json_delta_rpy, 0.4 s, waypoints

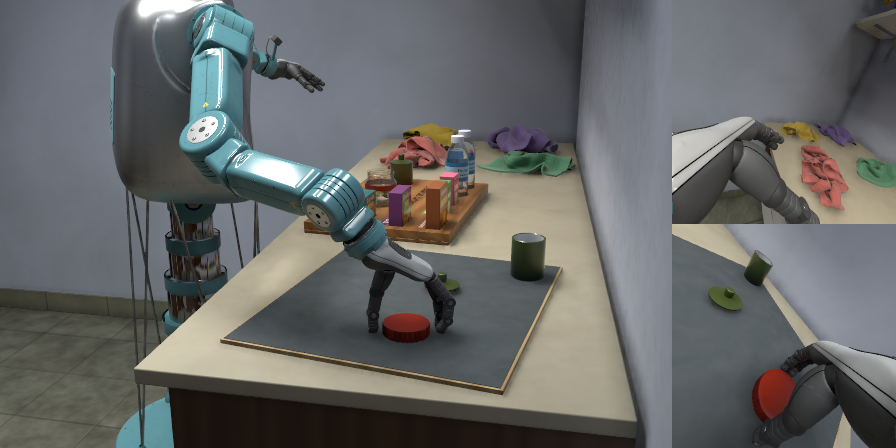R 221 -751 24, 0 0 -100, 96 -28 0, 84, tips 15 -2 125, 23 97 126, 6 96 125. L 429 430 247, 71 -41 -57, -50 -86 0, 96, tips 15 12 123, 21 -106 124, 4 -106 125. Base. Camera -186 -1720 484, 28 92 -28, 95 -30 -2

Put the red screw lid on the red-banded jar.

{"right": {"position": {"x": 0.0, "y": -0.1, "z": 0.2}, "grip": 0.73, "thumb": {"thumb_x": 0.2, "thumb_y": 7.1, "thumb_z": 0.1}, "index": {"index_x": -0.1, "index_y": -7.2, "index_z": 0.0}, "middle": {"middle_x": -0.1, "middle_y": -8.7, "middle_z": 0.0}}, "left": {"position": {"x": -0.1, "y": 0.1, "z": 0.0}}}
